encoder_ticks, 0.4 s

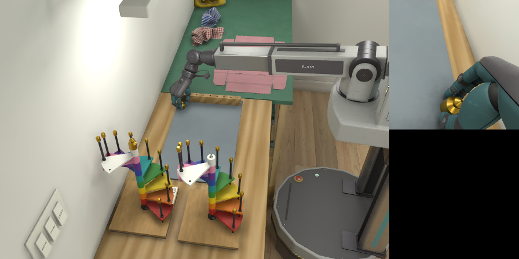R joints 5 82 214 36 -68 -74, 776 48 846, 0 0 -100, 51 86 0, 21, tips 15 26 123, 24 61 122, 7 63 123, -8 31 78, -18 32 70. Torso joints 648. Base. Camera 290 1380 1966, 23 -71 -67, -96 -27 -4
2103,2976,214,2458,1273,1207,21,15,26,123,24,61,122,7,63,123,-8,31,78,-18,32,70,648,0,0,2048

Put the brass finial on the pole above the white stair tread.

2102,2976,214,2458,1273,1207,4,16,38,119,23,57,122,6,57,121,-8,30,74,-16,31,65,648,0,0,2048
